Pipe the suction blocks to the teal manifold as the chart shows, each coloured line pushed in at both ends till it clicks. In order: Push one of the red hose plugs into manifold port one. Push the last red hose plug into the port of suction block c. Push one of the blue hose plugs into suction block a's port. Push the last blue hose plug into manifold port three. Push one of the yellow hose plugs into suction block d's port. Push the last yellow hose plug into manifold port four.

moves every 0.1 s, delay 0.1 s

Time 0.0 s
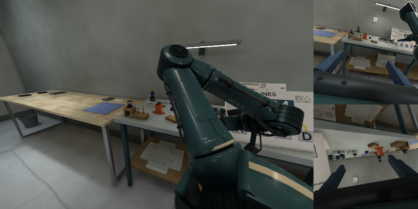C518 R564558352480550584403501477110e510498327 L414550262539507592592502461110e410611180 E449518

hold
R500499500 L500499500
R500495500e500495500 L500495500e500495500
R500489500e500489500 L500489500e500489500
R500484500e500483500 L500484500e501483500
R500480500e500480500 L500480500e500480500
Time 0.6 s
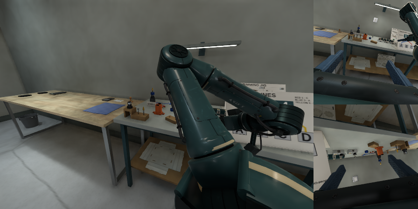C518 R564558352480550584403501477110e510498326 L414549262539507592592502461110e410611180 E449518

R500475500e498478499 L500475500e498477501
R500474500e498478498 L500474500e497476501
R500475500e498478499 L500476500e497477501
R500478500e499479499 L500478500e499478500
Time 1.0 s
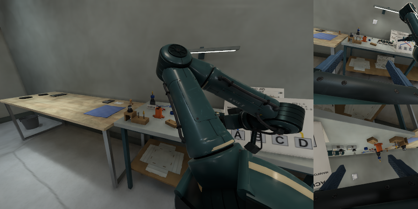C518 R564556352480550584403501477110e509497326 L414548262539507592592503461110e408609181 E449518

R500481500e501480500 L500480500e501480500
R500481500e501480500 L500480500e501480500
R500480500e501479500 L500481500e501480500
R500479500e500479500 L500480500e500479500
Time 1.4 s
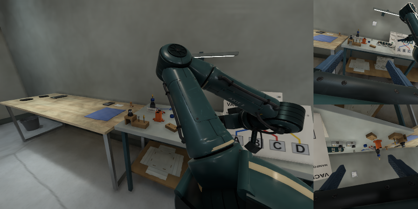C518 R564556352480550584403501477110e510496326 L414548262539507592592502461110e408609181 E449518

R500480500e500479500 L500480500e501480500
R500479500e500480500 L500479500e500479500
R500480500e500480501 L500480500e501480500
R500480500e500479501 L500479500e500479500
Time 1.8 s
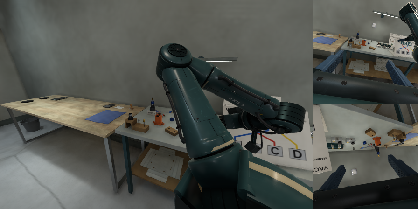C518 R564556352480550584403501477110e509497326 L414548262539507592592502461110e409609181 E449518

R500480500e500479500 L500479500e500479500
R500479500e500479500 L500479500e500479500
R500478500e500479500 L500479500e500479500
R500478500e500479500 L500479500e500479500
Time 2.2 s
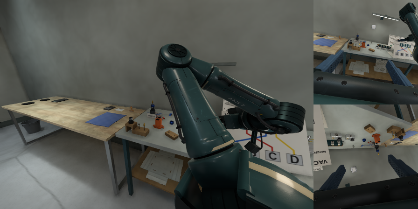C518 R564556352480550584403501477110e510498326 L414548262539507592592502461110e409610181 E449518

R500479500e500479500 L500479500e500479500
R500479500e500479500 L500479500e500479500
R500480500e500479500 L500480500e501479499
R500484500e502480501 L500483500e503482498
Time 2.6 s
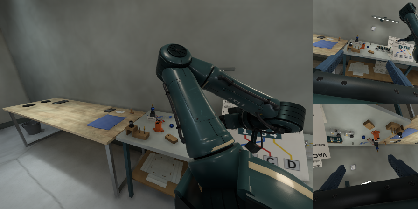C518 R564556352480550584403501477110e509497326 L414548262539507592592502461110e409609180 E449518

R500488500e504482502 L500488500e505486498
R500493500e502490502 L500494500e504492499
L500498500
hold
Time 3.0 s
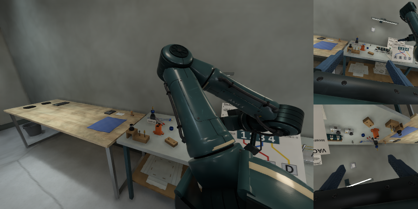C518 R564558352480550584403501477110e510498327 L414550262539507592592502461110e410611180 E449518

hold
hold
hold
B502499499
B506498497
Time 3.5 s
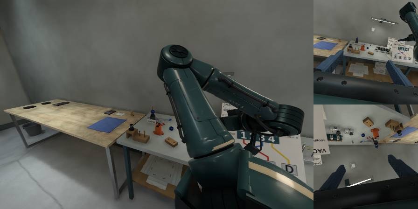C518 R564558352480550584403501477110e510498327 L414550262539507592592502461110e410611180 E449518

B513496494
B521493491
B529491489
B536489486
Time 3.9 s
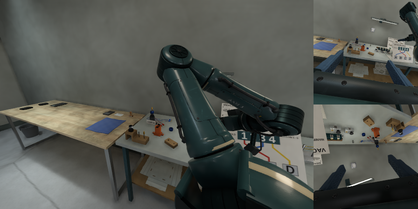C518 R564558352480550584403501477110e510498327 L414549262539507592592503461110e410611180 E449518

B542486483
B547484480
R500501502 B551482478
B556481476
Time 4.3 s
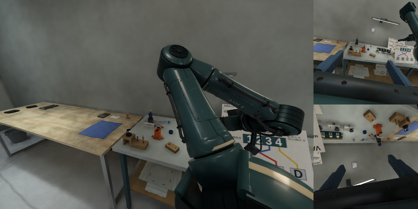C518 R564558352480550584403501477110e510498329 L414550262539507592592503461110e408611183 E449518

B560480474
B564479473
B566477472
B568476472
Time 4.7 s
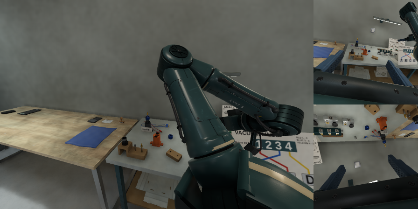C518 R564558352480550584403501477110e509498330 L414550262539507592592502461110e407611184 E449518

B568476471
B569476471
B568477471
B567477472
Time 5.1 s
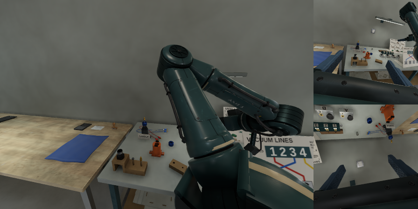C518 R564558352480550584403501477110e509498330 L414550262539507592592502461110e407611184 E449518

B565478472
B562479474
B559480475
B554482477
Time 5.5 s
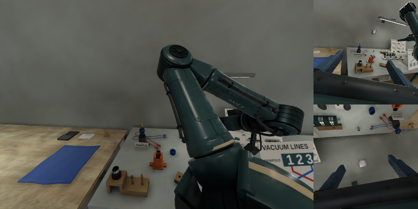C518 R564558352480550584403501477110e510498329 L414550262539507592592502461110e408611183 E449518

B549484479
B543486482
B537487484
B531490487
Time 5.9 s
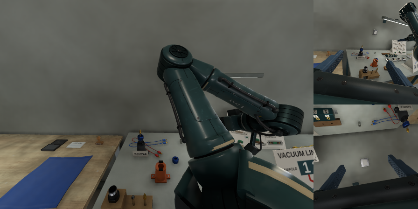C518 R564558352480550584403501477110e510498327 L414550262539507592592502461110e410611180 E449518

B524492490
B517495493
B510497496
hold
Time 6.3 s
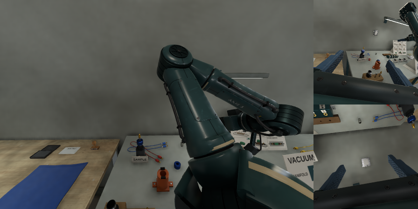C518 R564558352480550584403501477110e511498326 L414550262539507592592502461110e410611180 E449518

hold
hold
hold
hold
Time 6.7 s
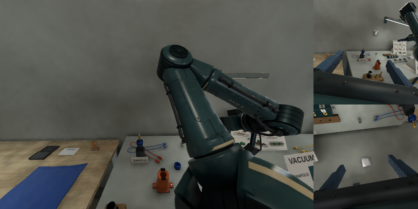C518 R564558352480550584403501477110e510498327 L414549262539507592592503461110e410611180 E449518

R503494500498501497500e495494492
R507485498496501494500e488490484
R510471496493503489500e475497484
R513460494491505484500
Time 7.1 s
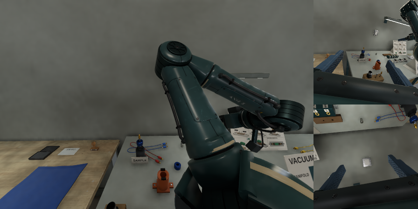C518 R566553352484554582403505478110e505496322 L414549262539507592592502461110e410611180 E449518

R511448493489508479500
R507441492489511477500
R498437492490514475500
R490439493493515475500
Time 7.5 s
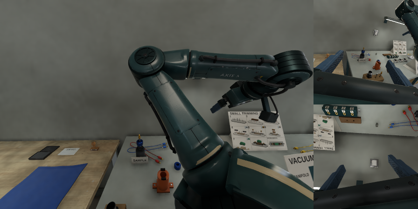C518 R570531348513567573406532487110e486505318 L414550262539507592592502461110e410611180 E449518

R480443496496516473500
R473447499498517472500
R468454504501517470500
R467462508503516469500
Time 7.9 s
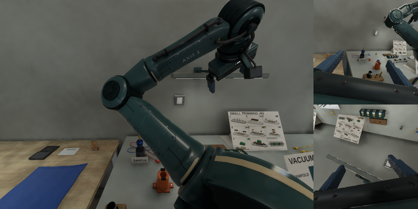C518 R561506347556557560425566506110e471527317 L414550262539507592592502461110e410611180 E449518

R468470512505515468500
R470476513507514468500
R474480514509512467500e512570515
R477481512510511467497
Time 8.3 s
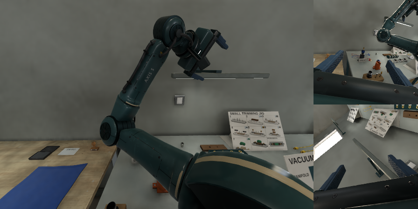C518 R547494352586518548467591525110e471556322 L414550262539507592592502461110e410611180 E449518

R480480509512510467500
R480479505513509467493
R478478501514508466500
R475477498514507465493
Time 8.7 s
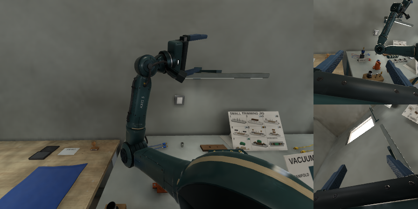C518 R537485355588466533518589542103e485580328 L414550262539507592592502461110e410611180 E449518

R470477495514505465500
R464479493513503464494
R459482491512502464500
R455486491512501464494
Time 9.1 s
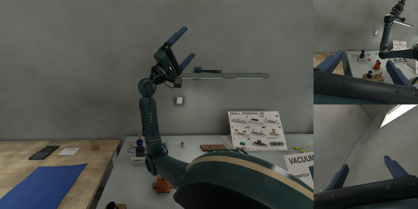C518 R523476353559421517561557555090e508593333 L414550262539507592592502461110e410611180 E449518

R450492492510501463500
R447498493508501463494
R444505495506500462500
R444513499504500462494
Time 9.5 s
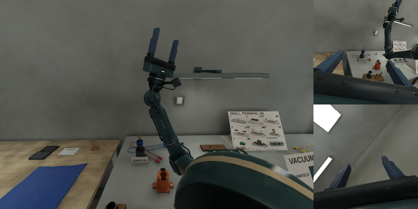C518 R501474349509401504580510559078e534594337 L414550262539507592592502461110e410611180 E449518

R446521504501501463500
R447528508499502463494
R451536513496503463500
R455543519493505464494
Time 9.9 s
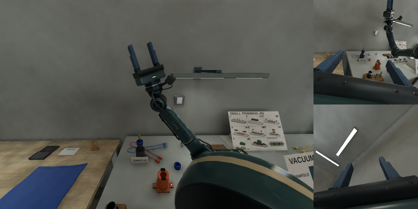C518 R478484352455411504574466558066e555586337 L414550262539507592592502461110e410611180 E449518

R462550524491506465500
R468556528489507465494e498515492
R478561533487509466500
R487563537485512469494
